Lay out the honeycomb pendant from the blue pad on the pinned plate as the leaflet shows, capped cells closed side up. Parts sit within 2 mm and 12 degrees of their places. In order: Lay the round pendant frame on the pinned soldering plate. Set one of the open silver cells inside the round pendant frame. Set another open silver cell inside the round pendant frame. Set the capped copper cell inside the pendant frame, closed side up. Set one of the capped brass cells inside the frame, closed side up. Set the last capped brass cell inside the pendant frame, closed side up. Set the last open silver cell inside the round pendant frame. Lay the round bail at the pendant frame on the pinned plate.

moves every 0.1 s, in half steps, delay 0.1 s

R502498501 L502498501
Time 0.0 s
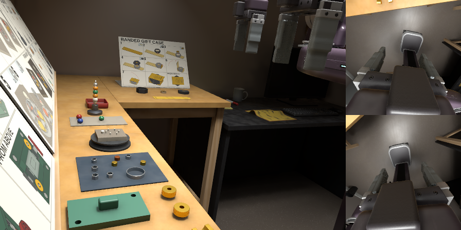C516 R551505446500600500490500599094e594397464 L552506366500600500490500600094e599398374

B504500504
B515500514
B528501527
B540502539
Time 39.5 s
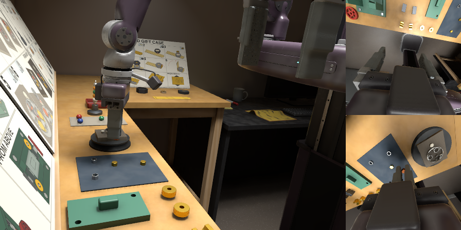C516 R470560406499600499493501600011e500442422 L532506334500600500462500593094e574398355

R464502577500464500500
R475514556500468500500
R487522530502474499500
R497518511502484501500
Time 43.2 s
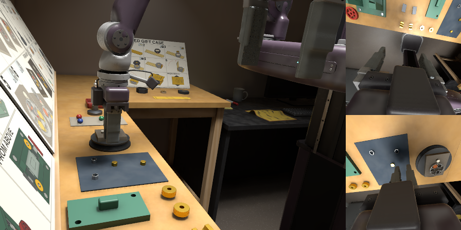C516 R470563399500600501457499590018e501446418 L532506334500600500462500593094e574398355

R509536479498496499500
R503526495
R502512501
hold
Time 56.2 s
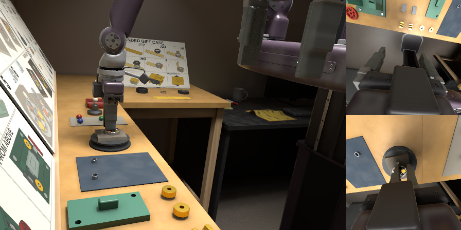C516 R462564429500600500461500592018e494446437 L532506334500600500462500593094e574398355

hold
R502488493500498500500
R502478483500496500500
R505480457500490500500
R509488430500484500500
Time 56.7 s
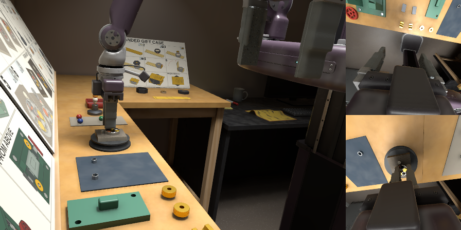C516 R462562427500600500460500592018e495444436 L532506334500600500462500593094e574398355

R508494413500480500500
R509500407500478500500
R508502403500478500500
R508502405498480501500
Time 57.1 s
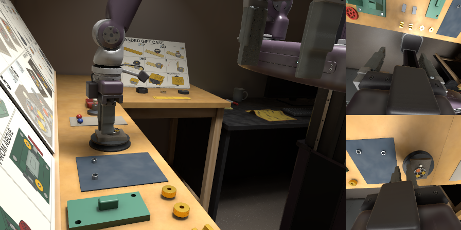C516 R464561409500600500447500585018e498445425 L532506334500600500462500593094e574398355

R508500405498480501500
R508502405498480501500
R507514409498480501500
R507526422498480501500
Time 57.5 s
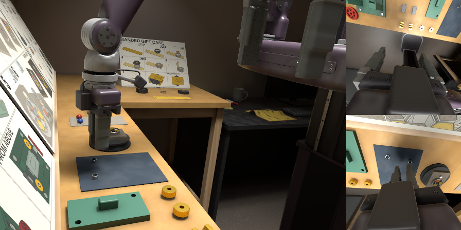C516 R465562387500600500435500576018e502451412 L532506334500600500462500593094e575398356

R506532451498482501500
R503534481498486501500
R501524498498492501500
R501510502
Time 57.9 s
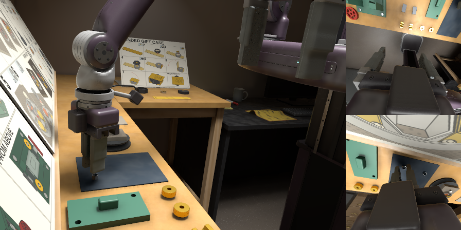C516 R466568376500600501425500566018e504461406 L532507334500600500462500593094e575398356

R501502502
hold
hold
hold
hold
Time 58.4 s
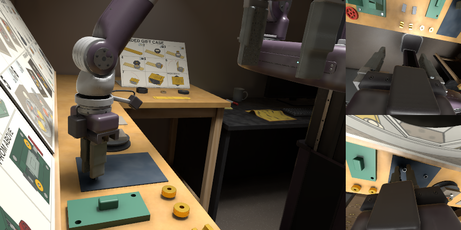C516 R466570376500600500424500565018e503462406 L532507334500600500462500593094e575398355

hold
hold
R501498504
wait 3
R501504502
R501510504
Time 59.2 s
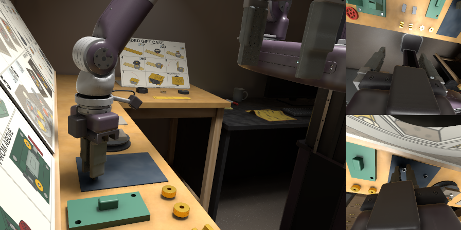C516 R466570376500600500424500565018e503463406 L532506334500600500462500593094e575398355

R501510504
R501504502
R501502502
hold
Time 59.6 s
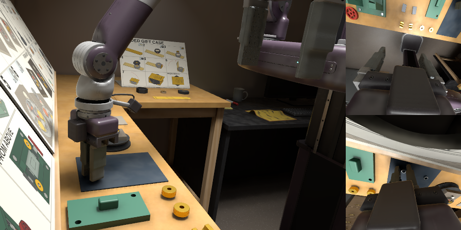C516 R466572376500600500424500565018e503464406 L532506334500600500462500593094e575398355

R502498501500500500489
hold
R501498502
hold
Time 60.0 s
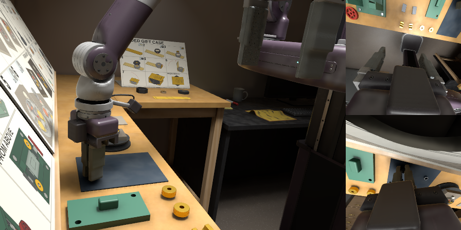C516 R466572376500600500424500565011e503464406 L532506334500600500462500593094e575398355

hold
hold
R502484501500502500500
R501464504500504500500
R500444516500510500500
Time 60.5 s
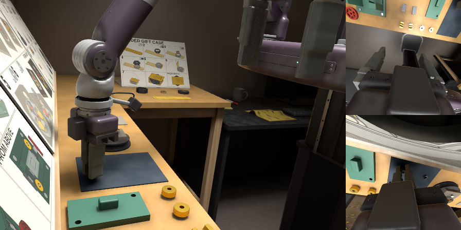C516 R466570376500600500425500566011e503463406 L532507334500600500462500593094e575398355

R501434535500516500500
R500448564500520500500
R498470589501522498500
R497486600501522498500e478462549 Le498502499
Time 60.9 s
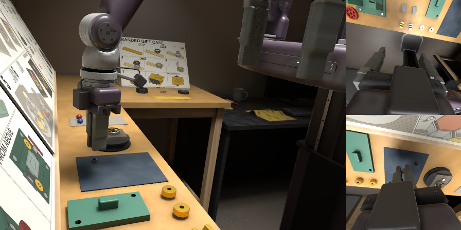C516 R466559386499600499434500575011e503450411 L532507334500600500462500593094e574398355

R497494602502520499500
R497498602502520499500
R497498602502520499500
R499500599502520499500
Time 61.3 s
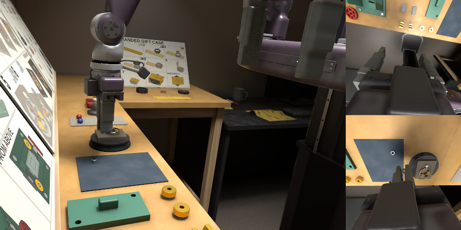C516 R464558408500600499447501585011e499443423 L532507334500600500462500593094e574398355

R499504591500520500500
R501514566500518500500
R499522537502514501500
R500520516502508501500
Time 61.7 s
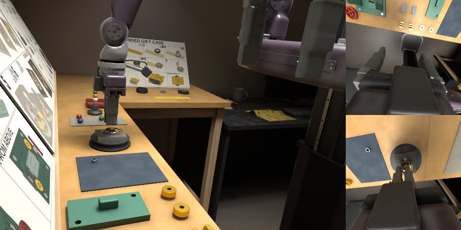C516 R464560425500600499459501591011e496441434 L532506334500600500462500593094e575398355

R501510504
R502502499
hold
hold
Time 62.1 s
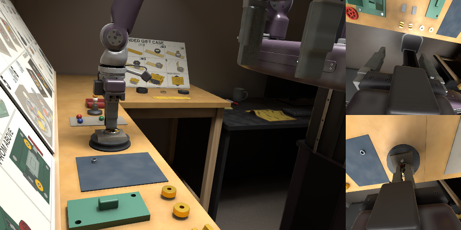C516 R464562426500600500461500592011e495443435 L532506334500600500462500593094e575398355

R502498501
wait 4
R502498499
hold
hold
R502502499
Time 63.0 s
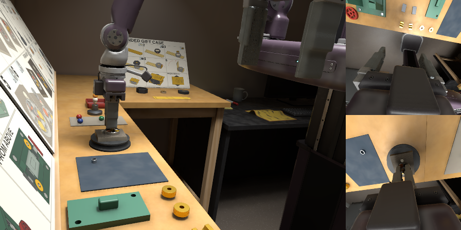C516 R464562426500600500461500592011e495443435 L532506334500600500462500593094e575398355

R502504499
R502506499
R502504499
R502502501
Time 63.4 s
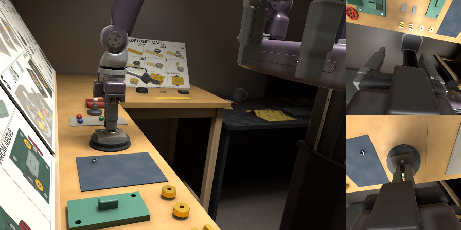C516 R464564426500600500461500592011e494444435 L532506334500600500462500593094e575398355

R502500501
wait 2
R502500499
hold
R502500501
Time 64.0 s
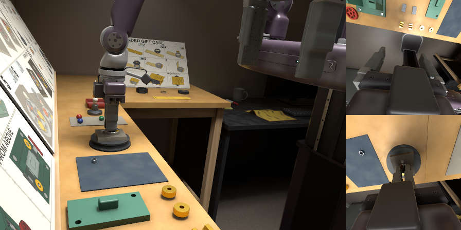C516 R464564426500600500461500592011e494445435 L532506334500600500462500593094e575398355

R502500501500500500510
R502500501500500500507
hold
hold
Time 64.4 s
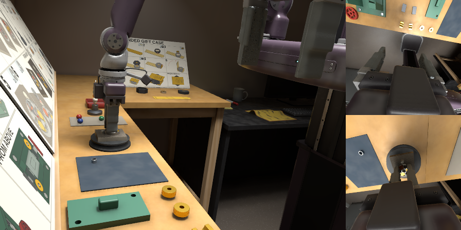C516 R464565426500600500461500592018e494445435 L532506334500600500462500593094e575398355

hold
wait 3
R500486494
R497476482
R495480456
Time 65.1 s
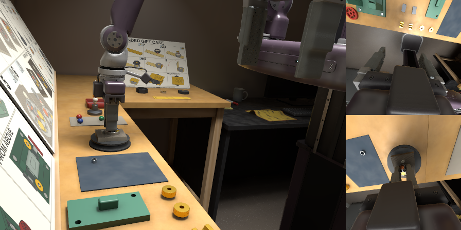C516 R464563425500600500461500592018e494445434 L532506334500600500462500593094e575398355

R492490430
R490498412
R490504405
R490514412
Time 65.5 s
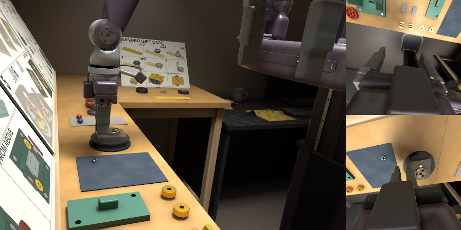C516 R461561409500600501461500592018e496446426 L532506334500600500462500593094e574398355

R492526421
R495534450
R499534480
R501524496
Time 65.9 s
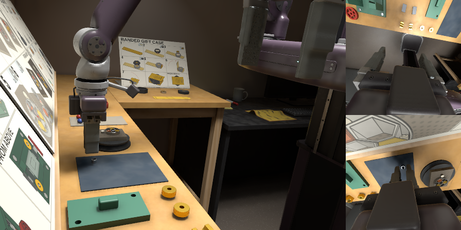C516 R460567394500600501461499592018e497455416 L532507334500600500462500593094e575398356

R500512500
hold
hold
hold
hold
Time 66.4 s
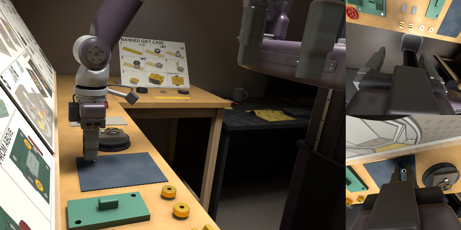C516 R460570394500600500461500592018e497459416 L532506334500600500462500593094e575398356

hold
R502506501500502500500
R502512501
R502512501
R502508501
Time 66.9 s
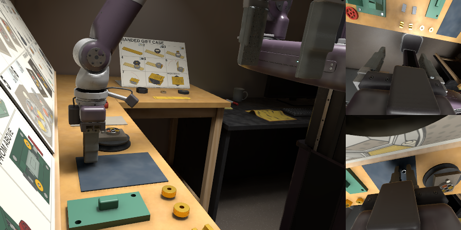C516 R460572394500600500462500592018e497460416 L532506334500600500462500593094e575398356

hold
hold
R501498502500500500490
hold
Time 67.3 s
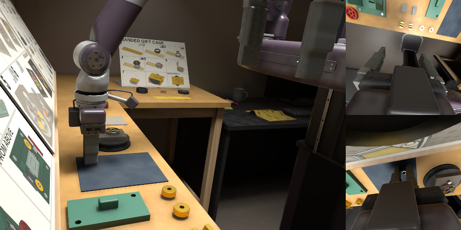C516 R460573394500600500462500592018e497461416 L532506334500600500462500593094e575398356

hold
hold
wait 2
R502482499
R502464501
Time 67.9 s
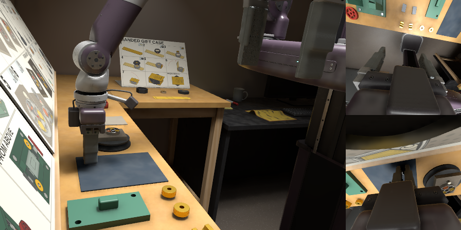C516 R460573394500600500462500592011e497460416 L532506334500600500462500593094e575398356

R501444518
R498432540
R495446567
R494472590
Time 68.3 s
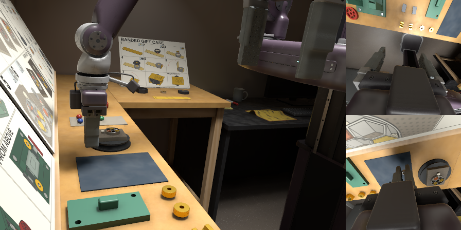C516 R459562398499600500462500592012e498450419 L532507334500600500462500593094e575398355

R493490599
R492500595
R495514569
R498524540
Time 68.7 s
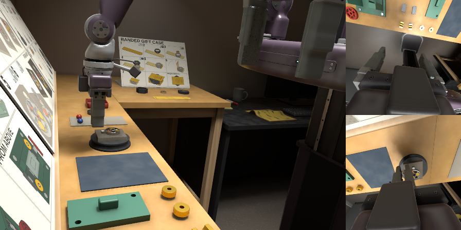C516 R457559418500600499462501592012e495445431 L532506334500600500462500593094e574398355

R500518516
R501508504
hold
hold
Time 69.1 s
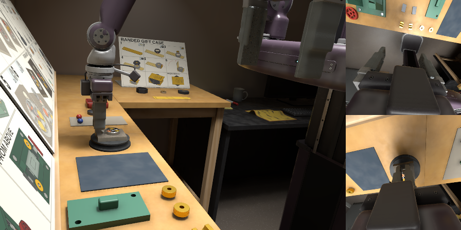C516 R457563423500600500462500592012e493447434 L532506334500600500462500593094e575398355

hold
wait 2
R502502501
R502506501
R502506501
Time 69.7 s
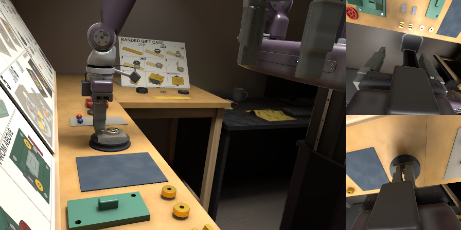C516 R457563423500600500462500592012e493448434 L532506334500600500462500593094e575398355

R502502501
R502502501
hold
hold
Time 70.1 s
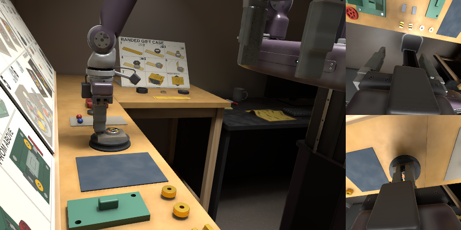C516 R457564423500600500462500592012e493449434 L532506334500600500462500593094e575398355

hold
R502504499
R502506499
R502504501
R502502501500500500510
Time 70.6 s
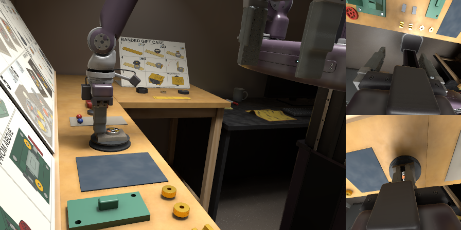C516 R457566423500600500462500592012e493450434 L532506334500600500462500593094e575398355

R502500501500500500506
hold
hold
hold
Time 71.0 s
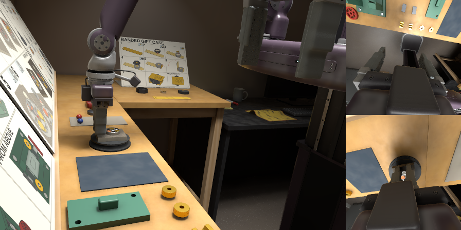C516 R457566423500600500462500592018e492450434 L532506334500600500462500593094e575398355

hold
R502482499
R502464501500500500540
R509440504500500500540
R518424508500500500540
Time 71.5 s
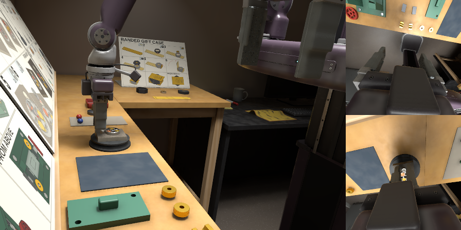C516 R457561423500600500462500592034e493447434 L532506334500600500462500593094e575398355

R528418511500500500520
R535422514
R530442513
R521462509
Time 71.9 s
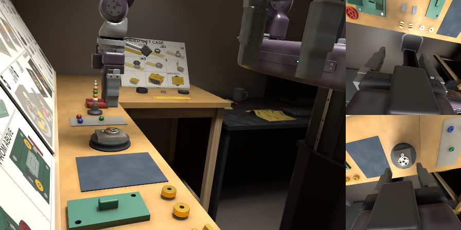C516 R463544426499600500462500592070e500431436 L532506334500600500462500593094e575398355

R511480503
hold
hold
hold
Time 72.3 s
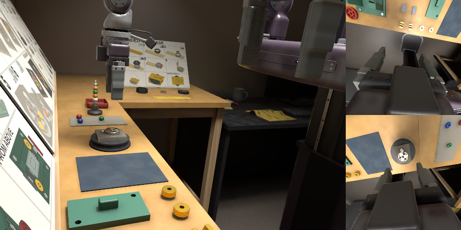C516 R465541426500600500462500592070e503426437 L532506334500600500462500593094e574398355

R502498501
hold
hold
hold
hold
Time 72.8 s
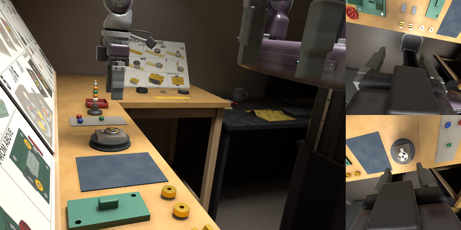C516 R465541427500600500462500592070e503426437 L532506334500600500462500593094e574398355

hold
hold
hold
hold
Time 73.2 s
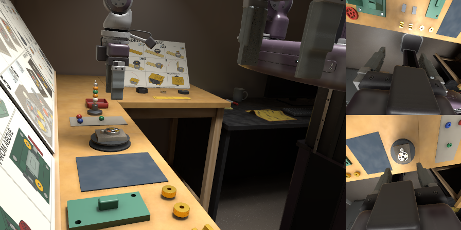C516 R465541427500600500462500592070e503427437 L532506334500600500462500593094e574398355

hold
hold
hold
hold
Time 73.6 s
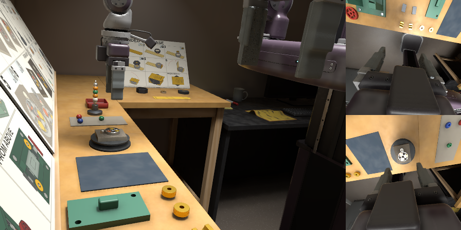C516 R465541427500600500462500592070e503427437 L532506334500600500462500593094e574398355

done
